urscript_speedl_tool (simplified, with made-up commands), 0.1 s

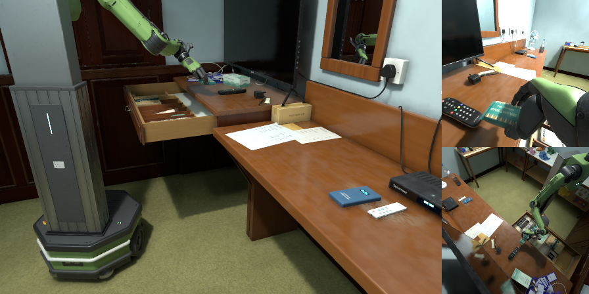R -97 330 1691, 43 88 21, 46 -1 -89, 44, tips 15 16 124, 24 73 125, 6 77 126, -10 42 57. Base. Camera 1226, 0 39 92, 100 0 0

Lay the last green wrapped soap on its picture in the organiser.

speedl(in_tool([-0.099, -0.150, -0.102, 0.37, 0.14, 0.10]), a=5)
rq_move(178)
set_thumb([0.000, 0.000, 0.000])
set_index([0.000, 0.007, 0.013])
set_middle([0.000, 0.000, 0.000])
set_ring([-0.001, 0.017, -0.014])
set_base([0.000, 0.000, 0.00])
